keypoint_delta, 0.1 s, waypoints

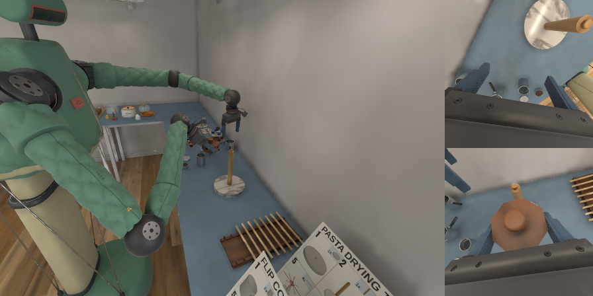R -48 482 914, 67 70 24, 35 0 -94, 84. L 64 483 1096, 0 100 0, -74 0 -68, 104. Base. Camera 789, 1 48 88, 100 -3 0

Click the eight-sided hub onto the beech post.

R501500500503499489494500508 L500500499496501497503500502 B500501500
